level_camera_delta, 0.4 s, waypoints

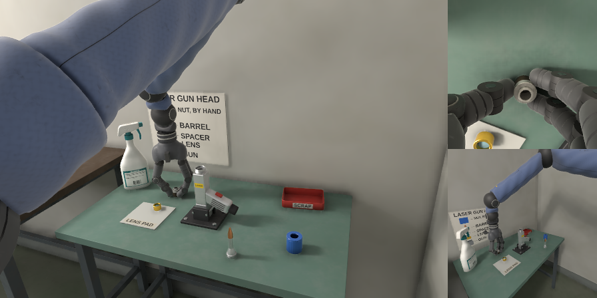R -193 503 938, 2 100 0, 100 -2 2, 13, tips 0 -19 176, 15 17 179, -15 16 178. Base. Camera 525, -2 36 93, 100 6 0

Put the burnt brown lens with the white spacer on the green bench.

R500499500500500500507t500496500i500504500m500504500 B500500500
